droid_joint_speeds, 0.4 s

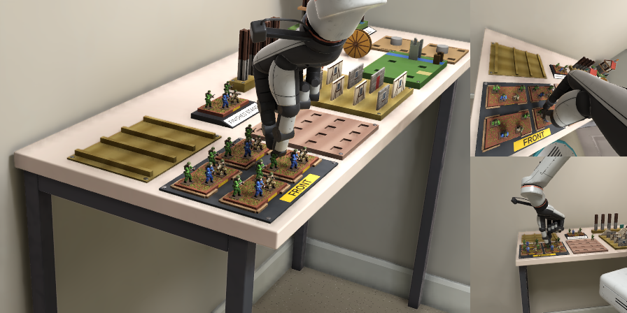R joints -32 24 108 -64 67 98, 584 174 56, -1 0 -100, 56 -83 0, 0, tips 21 53 177, 24 75 179, 9 62 97, -14 58 87, -31 57 79. Torso joints 464. Camera 427 1264 501, 18 -90 -40, -98 -22 5

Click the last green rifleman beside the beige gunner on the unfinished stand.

[0.23, -0.21, 0.17, 0.01, -0.13, -0.14, 0.97, 0.000, -0.013, 0.000, -0.002, 0.021, 0.000, 0.000, -0.003, 0.015, 0.000, -0.001, 0.008, -0.001, 0.000, 0.005, 0.000]
